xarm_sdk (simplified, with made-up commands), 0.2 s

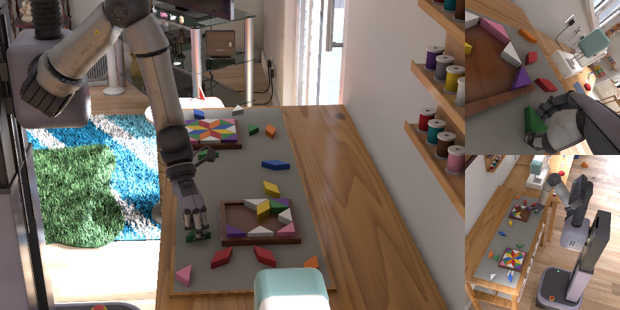R 385 -339 27, 0 0 -100, 32 -95 0, 25, tips 12 19 105, 20 58 105, 6 57 106, -8 34 55. Base. Camera 407 -1634 839, 4 90 -44, 100 -5 -1
arm.set_servo_cartesian([384.5, -338.6, 26.8, -179.8, -0.2, 18.5])
arm.set_gripper_position(267)
arm.move_thumb(12.4, 19.5, 104.9)
arm.move_index(20.1, 57.6, 105.4)
arm.move_middle(5.6, 57.2, 105.7)
arm.move_ring(-8.3, 34.0, 55.5)
base.move(0.0, 0.0, 0.0)

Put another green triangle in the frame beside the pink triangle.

arm.set_servo_cartesian([384.6, -338.6, 26.6, -179.8, -0.2, 18.5])
arm.set_gripper_position(118)
arm.move_thumb(13.4, 24.5, 103.9)
arm.move_index(19.1, 57.6, 105.4)
arm.move_middle(5.5, 54.2, 104.7)
arm.move_ring(-8.3, 34.0, 55.0)
base.move(0.0, -0.1, 0.0)
